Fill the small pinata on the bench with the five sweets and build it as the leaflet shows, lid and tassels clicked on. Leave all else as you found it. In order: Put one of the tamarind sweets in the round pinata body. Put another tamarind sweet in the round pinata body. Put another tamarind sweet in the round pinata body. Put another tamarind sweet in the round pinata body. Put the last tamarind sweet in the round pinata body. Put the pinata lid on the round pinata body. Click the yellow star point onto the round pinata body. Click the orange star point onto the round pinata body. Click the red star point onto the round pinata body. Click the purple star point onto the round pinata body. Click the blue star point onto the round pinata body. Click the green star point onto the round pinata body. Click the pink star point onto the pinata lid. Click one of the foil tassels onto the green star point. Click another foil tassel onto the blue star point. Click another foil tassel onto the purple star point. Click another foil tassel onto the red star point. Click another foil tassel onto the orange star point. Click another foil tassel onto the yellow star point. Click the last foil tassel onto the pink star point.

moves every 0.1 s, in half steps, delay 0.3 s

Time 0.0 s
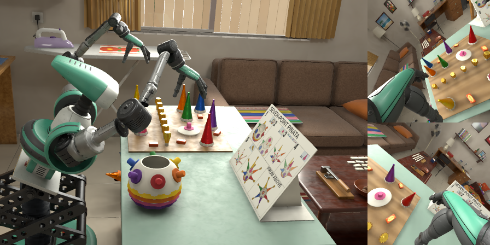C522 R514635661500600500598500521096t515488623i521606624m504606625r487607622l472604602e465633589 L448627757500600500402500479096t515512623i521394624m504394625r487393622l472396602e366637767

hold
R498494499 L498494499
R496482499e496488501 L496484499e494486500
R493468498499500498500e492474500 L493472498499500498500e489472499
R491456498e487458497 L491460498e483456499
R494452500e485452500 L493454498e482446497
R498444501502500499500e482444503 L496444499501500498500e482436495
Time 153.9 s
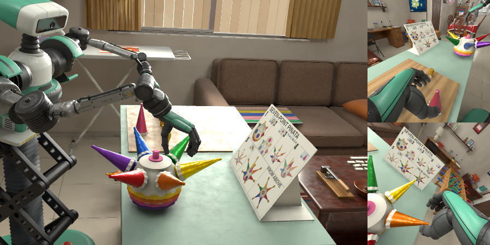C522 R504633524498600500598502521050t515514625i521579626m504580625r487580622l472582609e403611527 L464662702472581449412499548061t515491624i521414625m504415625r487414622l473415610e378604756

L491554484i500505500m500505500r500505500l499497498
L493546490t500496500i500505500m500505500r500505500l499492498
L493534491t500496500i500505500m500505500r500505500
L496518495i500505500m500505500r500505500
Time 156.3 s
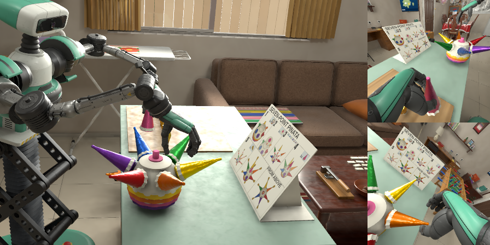C522 R504633524498600500598502521050t515514625i521579626m504580625r487580622l472582609e403611527 L474658663468582452416499555026t516478624i521438625m504435625r487442622l472410609e404611752

L526456385499508498500t501482496i499510497
L524456383499510498500t501481495i499511496m500507497
L521456382500510500500l500501500
L519458383500508500500
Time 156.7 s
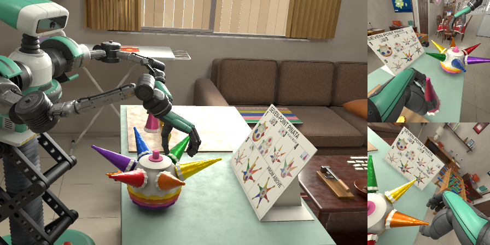C522 R504634524498600500598502521050t515514625i521579626m504580625r487580622l472582609e403611527 L480649639465582454420499560026t515477624i521438625m504435625r487442622l472411609e423615741

L517458383499508498500e568486408
L515458382499508498500l500501500e560482402
L515458382499508498500e554480396
L512462380500508500500e544480390
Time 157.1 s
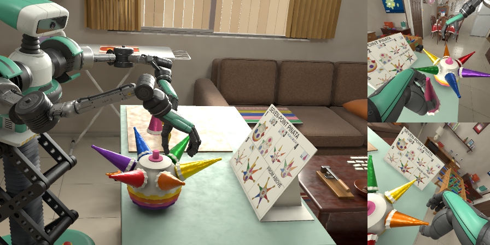C522 R504633524498600500598502521050t515514625i521579626m504580625r487580622l472582609e403611527 L485640615461582457425499566026t515477624i521438625m504435625r487442622l472412609e440615723

L510464381500508500500e535478386
L508462379499508498500m500507498l500501500e523476381
L504466381499506498500e514478378
L502466381498506499500e501474377
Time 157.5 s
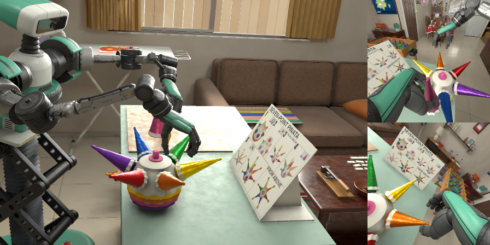C522 R504633524498600500598502521050t515514625i521579626m504580625r487580622l472582609e403611527 L487633593459582460429498570025t515477624i521438625m504435625r487442622l472413609e448612705

L499482390499504498500
L497494407499504498500l500501500
L497510445
L500516479
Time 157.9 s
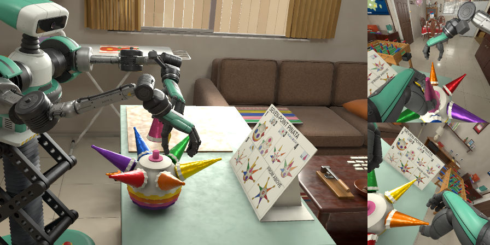C522 R504633524498600500598502521050t515514625i521579626m504580625r487580622l472582609e403611527 L487626565456582462433498574025t515477624i521438625m504435625r487442622l472414609e451606673

L504514499
hold
hold
hold
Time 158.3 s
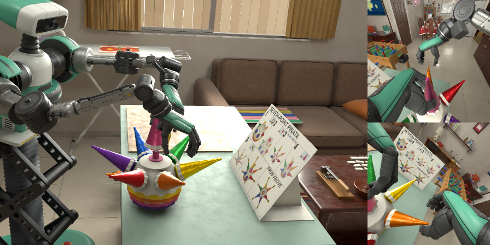C522 R504634523498600500598502521050t515514625i521579626m504580625r487580622l472582609e403611527 L487628557456582463434499575025t515477624i521438625m504435625r487442622l472415609e449606665

L498500501504500491500
L498502499508500485500
L498504499505500488500
L498510499
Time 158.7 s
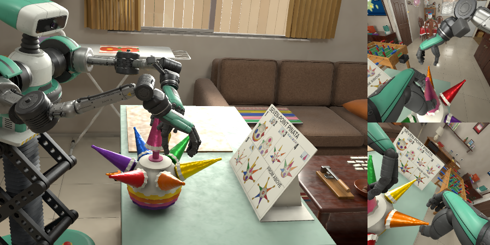C522 R504633524498600500598502521050t515514625i521579626m504580625r487580622l472582609e403611527 L487629558458583463434500575025t515477624i521438625m504435625r487442622l472415609e449606666

L499514502
L501516502
L500518500
L500520500
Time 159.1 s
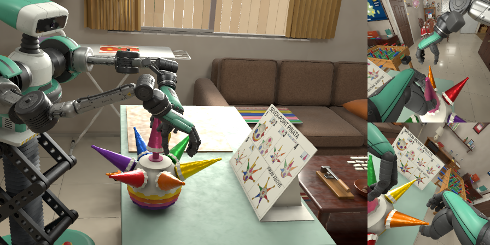C522 R504633524498600500598502521050t515514625i521579626m504580625r487580622l472582609e403611527 L487630557463586465434501575025t515477624i521438625m504435625r487442622l472415609e449606666

L500522500
L500522500
L498520501
L498518501
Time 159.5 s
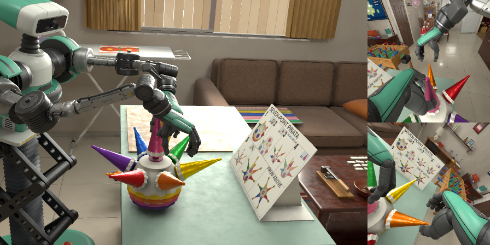C522 R504633524498600500598502521050t515514625i521579626m504580625r487580622l472582609e403611527 L487635558463586465434501575025t515477624i521438625m504435625r487442622l472415609e450608667

L500510500
hold
L500502500
hold
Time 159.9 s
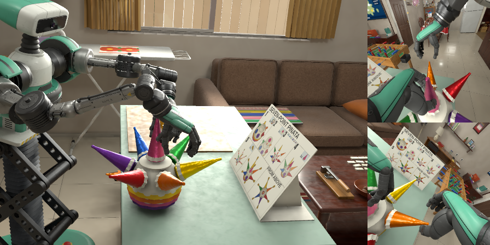C522 R504633524498600500598502521050t515514625i521579626m504580625r487580622l472582609e403611527 L487638558463586465434502575025t516477624i521438625m504435625r487442622l472415609e450610667

R500500500500502500500t500498500i500502500m500502500r500502500l500502500 Lt500486497i500508498m501506498l500501500
R492502500500504500500t500493500i500507500m500506500r500507500l501506500 L500500500t500495499i500503499m500502499
R480506502502510499500m500506500 L500498500t500501500i500499500m500499500r500499500l500499500
R454514507502524501500 L500496500t500501500i500499500m500499500r500498500l500497500
R428522512502540501500 L500494500t500502500i500498500m500498500r500497500l500497500
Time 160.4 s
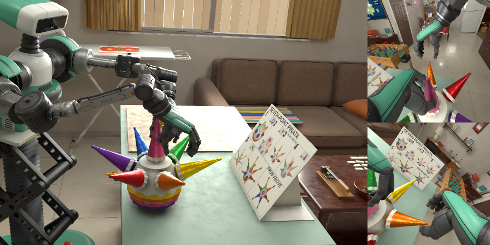C522 R503634524498600500598502519054t515512625i521582626m504582625r487582622l472584609e402611526 L487638558463586465434501575026t516477624i521438625m504434625r487442622l472416609e450610667

R415528515502552501500l500501500 L501486502t500502500i500498500m500497500r500497500l500497500
R411530516504558501500e420518450 L504472507t500505500i500493500m500493500r500493500l500495499
R411532516505560503500e427508460 L515450523502500499500t499510500i500485500m500488500r500487500l500491497e500470508
R413536516505560503500 L524438543503500497500i500485500m500489500r500482500
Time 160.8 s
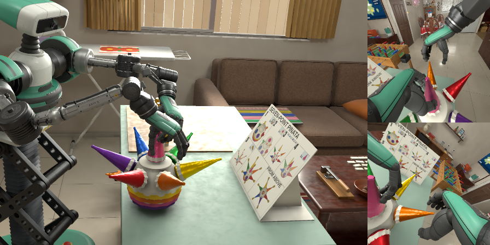C522 R491638526499600501600501494063t515507625i521586626m504586625r487587622l473588609e389618515 L487637558463586465434501575031t516480624i521435625m504432626r487439622l472412609e450610667

R421542516505556503500 L533462574503500495500t499504500r500485500l501497499
R431548513503548503500 L535502602505500495500l501501500
R457542510503530503500 L533532619507500494500r500496500l501503501e509514599
R483528507501514504500 L529536621509500493500t500499500l500503501
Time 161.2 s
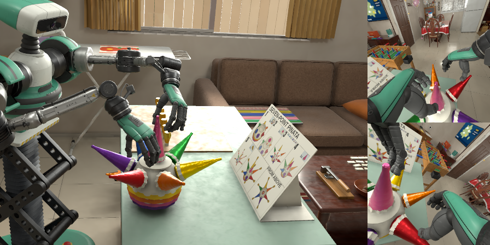C522 R475644528500600504590502457064t515507625i521586626m504586625r487587622l473589609e378619509 L491628564464587466434502575052t515488624i521421626m504421626r487425622l472404607e450605669

R496514501 L523540618510500493500l500504502
L516540616510502491500
L512542617510502491500l500504501
L508544618510500491500l500504501e475512590
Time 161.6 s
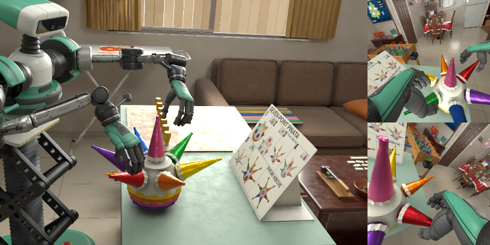C522 R467651530499600505581504441064t515507625i521586626m504586625r487587622l473589609e372622507 L498635591469591471433501574053t515488624i521419625m504419626r487418622l472408608e451608693

L506546619510500491500l499502500e468508588
L504546617510500491500l500503500
L500546618510500493500l500502500
L495546618510500493500l500503500
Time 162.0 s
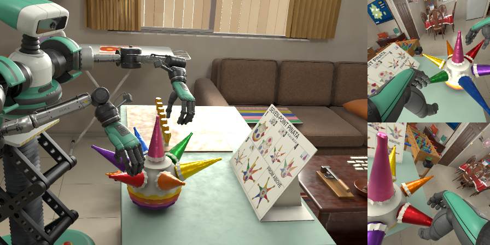C522 R467652530499600505581504441064t515507625i521586626m504586625r487587622l473589609e372622507 L500644616476594477433501575053t515487624i521419625m504419626r487418622l472413609e446612712

L493546616510500493500l500502500
L490548615510502491500
L486550614508502492500
L483552611509500493500e438498561
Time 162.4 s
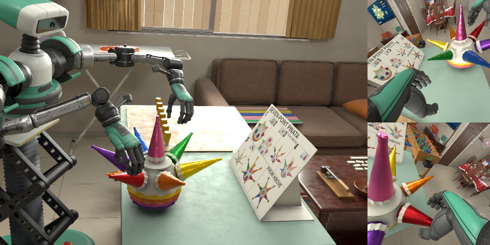C522 R467652530498600505581504441064t515507625i521586626m504586625r487587622l473589609e372621508 L500654641482597484433500574053t515487624i521419625m504419626r487418622l472416609e436615728

L480556599507500496500e440498552
L479554581505500496500e451498539
L484544548
L493528519502500499500
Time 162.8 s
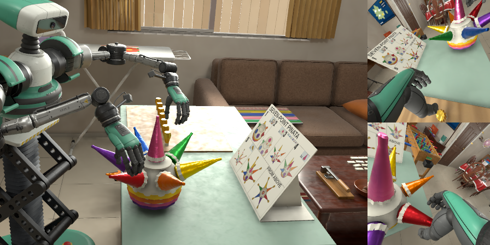C522 R467652530498600505581504441064t515507625i521586626m504586625r487587622l473589609e372622508 L497665663487599489433499575053t515487624i521419625m504419626r487418622l472417609e423615741

L499514502
hold
hold
hold
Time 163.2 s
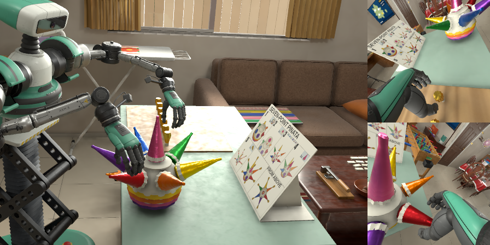C522 R467652530499600505581504441064t515507625i521586626m504586625r487587622l473589609e372622507 L495672670488599491433499575053t515487624i521419625m504419626r487418622l472417609e419616744

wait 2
R501512502t500504500i500496500m500495500r500495500l500494500 L499514498t500495500i500505500m500506500r500505500l500504500
R499526504502500499500 L497532497
R499536504m500495500r500495500 L496542495t500495500i500505500r500505500l500504500
R498536501t500503500i500496500m500495500r500495500l500495500 L497542497t500496500i500505500m500506500r500505500l500504500
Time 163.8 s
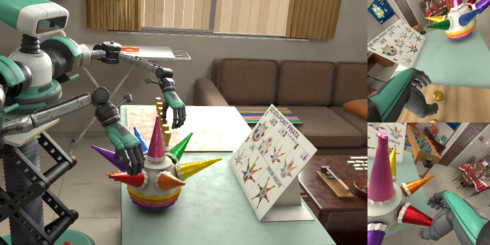C522 R467652530499600505581504441064t515507625i521586626m504586625r487587622l473589609e372622508 L495672670488599491433499575053t515487624i521419625m504419626r487418622l472417609e419616744

R498532501t500503500i500496500m500495500r500495500l500495500 L498536499t500496500i500505500m500506500r500506500l500504500
R500524500t500504500i500495500m500495500r500495500l500494500 L498528499i500505500m500506500l500504500
R501514502t500504500i500495500m500495500r500495500l500495500 L498514499t500496500i500505500m500506500r500506500l500505500
Rt500504500i500495500m500495500r500495500l500495500 Lt500496500i500505500m500506500r500506500l500505500
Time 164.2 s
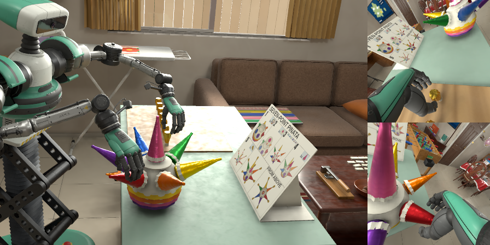C522 R467659531499600506581504441053t515511625i521581626m504579625r487580622l473581609e370624507 L494681669488599491433499575040t515482624i521426626m504427626r487425622l472422609e420618743

Rt500505500i500494500m500495500r500495500l500495500 L500500500t500496500i500506500m500506500r500506500l500505500
Rt500505500i500494500m500495500r500495500l500495500 Lt500496500i500506500m500506500r500506500l501505500
Rt500505500i500494500m500495500r500495500l500495500 Lt500496500i500506500m500506500r500506500l501505500
Rt500505500i500494500m500495500r500495500l500495500 Lt500501500i500501500m500506500r500506500l500505500
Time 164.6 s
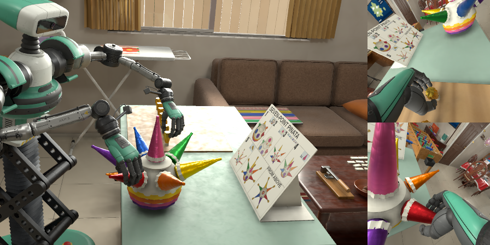C522 R467662531499600506581504441043t515516625i521575626m504573625r487574622l473574609e370625508 L494683669488599491433499575029t515477624i521432626m504435626r487433622l472428609e420618743

Rt500501500i500499500m500495500r500495500l500495500 Lt500495499i500503499m500502499r500506500l500508500
Rt500502499i500497499m500499499r500495500l500495500 Lt501486497i499507498m501502498l500508500
Rt501511498i500493498m500498499r500495500 Lt501482496i499508498
Rt501520495i500489497m500497498 Lm500503498
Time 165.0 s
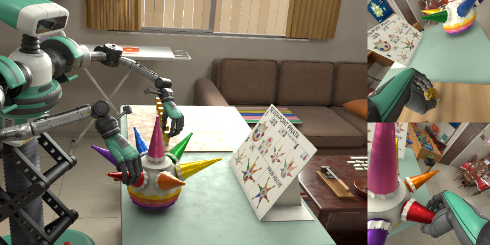C522 R467662531499600506581504441034t515519625i521570626m504568626r487568622l473568609e370625508 L494683669488599491433499575025t515478625i521436626m504440626r487440622l472434609e420618743

Rt502525494i500486497m500495499 L500498500i500510497m500506498r500502500l500502500
Rt502523494m500494498 L500490500i500511497
L501476498500498500500
Rt502520495i499485496 L511450487496492507500t502484496
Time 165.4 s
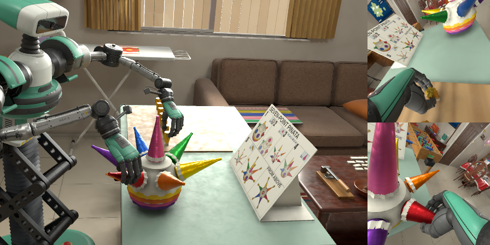C522 R467662531499600506581504441032t515522624i521570626m504567625r488562622l473564609e370625508 L494683669488599491433499575022t515474624i521435626m504438626r487443622l473441609e420618743

L525428472490482515500
L543424453482470526500
L558432438478460531500
L562442433475458536500e559496444
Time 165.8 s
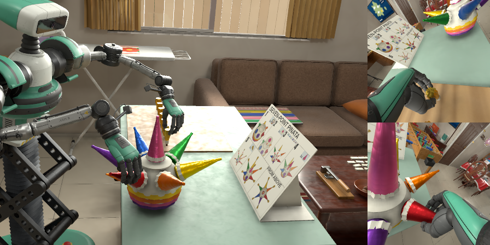C522 R467662531499600506581504441031t515523624i521570626m504567625r487562622l473564609e370625508 L495678668487599490432498573021t515474624i522436626m504439626r487445622l472442609e420618743

L561450435473458539500t503483496i499511497e553494444
L556454439472458541500t503481494i499512496m500506497
L554458439471460543500t503480494i499513496m500507497
L553458437471464543500t502479493i499514495
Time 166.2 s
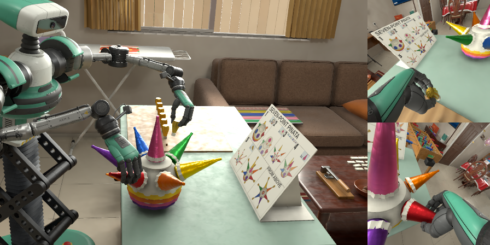C522 R467661531499600506581504441031t515523624i521570626m503567625r487562622l473564609e370624508 L506663654469589467415490551021t515474624i522436626m504439626r487445622l472442609e434617731

L553462436471466543500
L553462431471466545500t502480494
L554462425472470547500
L542468420475474544500
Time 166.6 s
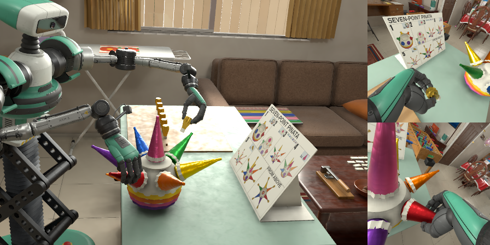C522 R467662531499600506581504441031t515523624i521570626m503567625r487562622l473564609e370625508 L517653640457567440410470531020t515473624i522436626m503440625r487445622l472442609e443617717

L528480422481480536500
L512494445489488522500
L498502469496494509500
L493506491
